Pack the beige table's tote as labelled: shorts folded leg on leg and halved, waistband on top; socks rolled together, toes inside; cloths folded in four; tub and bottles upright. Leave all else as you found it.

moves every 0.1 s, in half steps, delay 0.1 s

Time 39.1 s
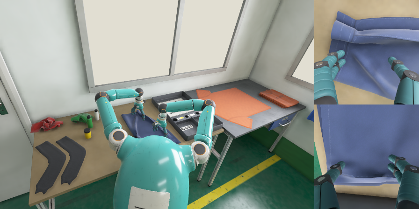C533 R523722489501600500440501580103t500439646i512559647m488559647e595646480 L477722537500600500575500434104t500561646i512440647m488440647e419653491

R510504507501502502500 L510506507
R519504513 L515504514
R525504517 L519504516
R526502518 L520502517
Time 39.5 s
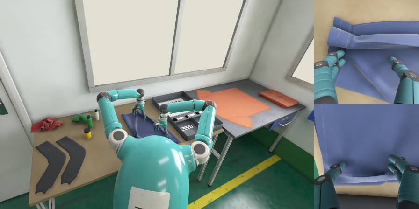C533 R528723491500600500440500580103t500439646i512559647m488560647e599648479 L481723540500600500575499434104t500561646i512440647m488440647e423654493

R526500518 L521502519
R525500517 L521500519
R526500518 L519500519
R526502518 L519502519
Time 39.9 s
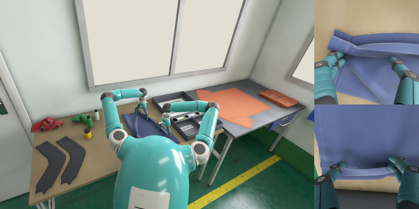C533 R533723495500600500440500580103t500439646i512559647m488560647e604649478 L485723544500600499575499434104t500561646i512440647m488440647e428655496

R525502517 L520502517
R525500517 L521500519
R526500518 L521500519
R526500518 L520500517
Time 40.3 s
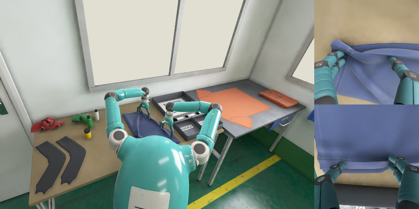C533 R538723499500600500440500580103t500439646i512559647m488560647e608650476 L489723548500600499575499434104t500561646i512440647m488440647e434656499

R527500517e517498490 L520500517
R526500516 L521500519i500499499
R523500515 L520500517
R519500513 L515500514
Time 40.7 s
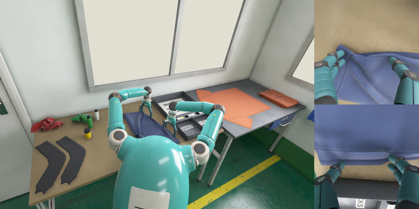C533 R545723503500600500440500580103t500439646i512559647m488560647e612651474 L494723552500600500575499434104t500561646i512440646m488440647e440658501

R511500509 L509500509
hold
Li500501501
hold
hold
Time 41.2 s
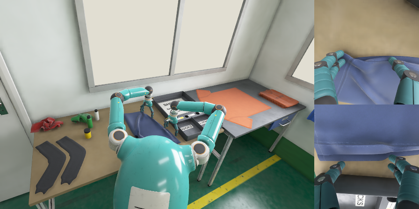C533 R546723503500600500440500580103t500439646i512559647m488560647e613651474 L495723553500600500575500434104t500561646i512440647m488440647e442658501

R496482498500496500500 L497484500500498500500t500498500i500502500
R495460496500490500500t500502500i500499500m500498500 L496466498500492500500t500493501i500505501m500504501e500476493
R494440495500484500500t500505500i500498500 L495450496501486502500t500486501i500510501m500509501
R492432496500476500500t500503500 L494442495501480502500t500484501i500512501m500512501
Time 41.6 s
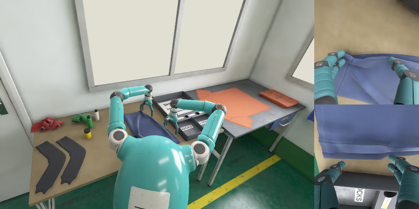C533 R544713502500600500433500574099t500442646i512558647m488558647e612648473 L494714552500600500580500440090t500553646i512446648m488445648e442654500

R495444496498470501500t500504500i500497500m500497500 L492448493500476500500t500502499i500500499m500500499
R497460500498468501500t500510501i500492501m500492501e498486494 L494460495500472500500t500504499i500499499m500499499
R501468502500468500500t500500499i500499500m500499500e498486494 L497468492500470500500t500499500i500503500m500502500
R503470500500468500500t500507500i500494500m500494500 L499470491500472500500t500501499i500499499m500500499
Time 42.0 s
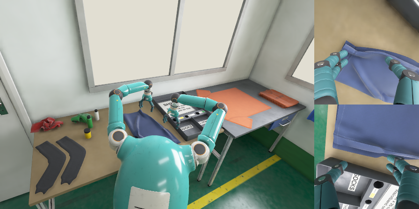C533 R544705502500600500419500558089t500448646i512553648m488554647e612644471 L493707551500600500590500456089t500553646i512448647m488446647e440649498

R504472499500468500500t500497499i500500499m500500499 L499472491500472500500
R504476499500466500500t500502500i500498500m500497500 L499472491500470500500t500502499i500498499m500500499
R506478501500466500500t500510500i500491500m500491500 L500474490500472500500t500501500
R507478502500468500500t500501500i500499500m500498500 L502474489500472500500i500501500
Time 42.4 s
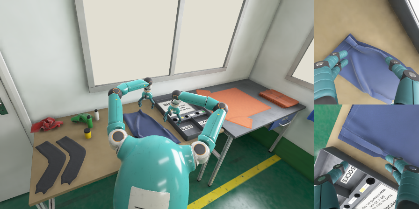C533 R545699502500600500407500536085t500449646i512551647m488551647e613644471 L493700549500600500597500477088t500553645i512448646m488448646e440646496

R508478504500468500500t500506500i500494500m500494500 L501476487500472500500t500495500i500504500m500503500
R510480503500468500500t500497500i500500499m500500499e504494495 L502478486500472500500t500497500i500503500m500503500
R510482503500468500500t500502500i500497500m500497500 L502480486500472500500t500495500i500505500m500505500
R512482503500466500500t500498500i500499500m500499500 L504480485500470500500t500499500i500503500m500503500
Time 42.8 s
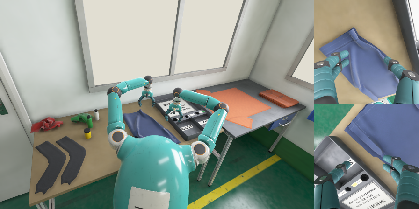C533 R547694503500600500400500508077t500452646i512547647m488546647e613643470 L493695545500600501600500501080t500549645i512452646m488451646e439642495

R515486504500466500500t500500499i500501500m500501500 L505482484500470500500t500498500i500504500m500503500
R516486505500468500500t500499500i500500499m500499500 L507484482500472500500t500492500i500508500m500507500
R518488507500468500500t500503500i500497500m500497500 L506486481499472498500t500501500i500502500m500502500
R520490507500468500500t500503500i500498500m500498500 L506488481499472498500t500495500i500505500m500506500e500482490
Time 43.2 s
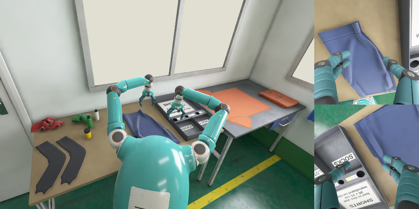C533 R551691504500600500402500482075t500452646i512545646m488545647e615645469 L494691541500600500597500524072t500546645i512457646m488456646e438640493

R523490508500466500500t500505500i500497500m500497500e511502492 L509488481500472500500t500501500i500499500m500499500
R524490509500466500500t500502500e513500491 L510490480500472500500t500498500i500500501m500501500
R527492510500468500500t500502500i500497500m500497500 L509492479500472500500
R528496512500468500500t500507500i500492500m500492500 L509492479500472500500i500501500
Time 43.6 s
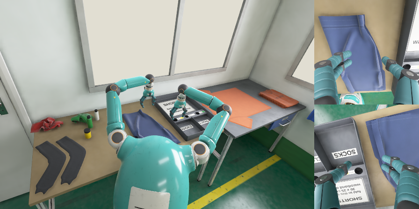C533 R557689506500600499409500458070t500456646i512543646m488542647e618645467 L496689537500600501590500544071t500545645i512456647m488457646e438636491

R532498514500468500500t500501500i500498500m500498500 L511496477498472501500t500496500i500504500m500503500
R534498512500468500500t500506499i500495500m500495500 L512498479498472501500t500498500i500502499m500502500
R527498510500476500500t500499500i500502500m500502500 L510498483500478500500t500495500i500503500m500504500
R516498508502486499500 L506498488500486500500t500499500i500501500m500501500
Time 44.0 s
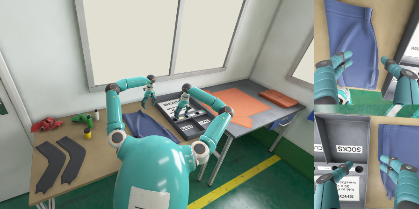C533 R563689508500600499419500441061t500460645i512539646m488538647e622648466 L499689533500600500581500559066t500542645i512459646m488459646e438634489

R507500502502494499500 Li500499500
R503500500500498500500 Lt500501500i500499500
hold
Lt500501500
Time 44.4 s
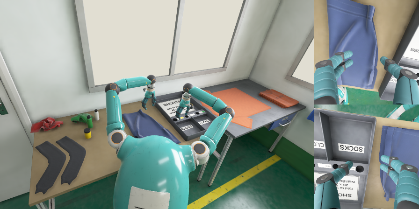C533 R564688509500600500421500439065t500458646i512541646m488540647e622648466 L499689532499600500579500561065t500541645i512459647m488459646e438634489

B500500501
B500497507
B501493518
B503488531
L503500500 B504483543
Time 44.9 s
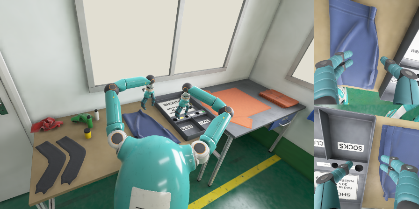C533 R562688510500600500423500436065t500458646i512541646m488540647e621648472 L495689532500600500577500564065t500542645i512459647m488459646e436634485

B505479554
B505476562
B506473568
B507472572
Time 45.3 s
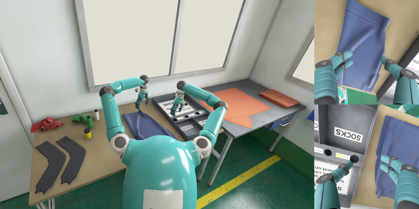C533 R548688520500600500438500422065t500458646i512541646m488540647e615648492 L479689527500600500563500578065t500542645i512459647m488459646e430634471

B507471573
R498502501 B507472572
B507473569
B506475565
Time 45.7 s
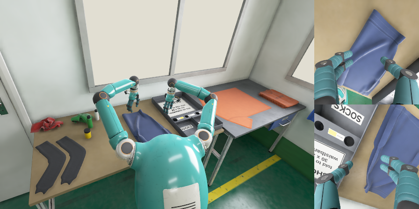C533 R534689526500600500454500411065t500458646i512541646m488540647e602648514 L465689520500600500546500589065t500542645i512459647m488459646e427634453

B505478557
B504482547
B503487536
B502491523
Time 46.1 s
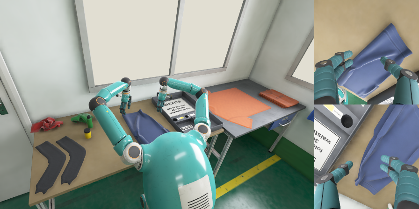C533 R520689529500600500469500405065t500458646i512541646m488540647e591648528 L454689512500600500531500595065t500542645i512459647m488459646e428634441

B501496510
hold
hold
hold
